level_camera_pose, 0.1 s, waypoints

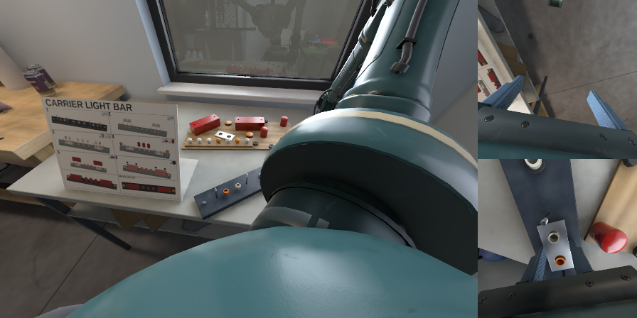R 286 442 467, 0 100 0, -49 0 87, 40. L -498 189 20, 0 100 0, -62 0 -78, 110. Base. Head -52 46. Camera 474, 0 72 70, 100 0 0
R572610367500600500451500587040 L375547255500600500438500422110 B500500500 E500500

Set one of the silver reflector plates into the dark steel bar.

R571611367501600500450501587051 E502500
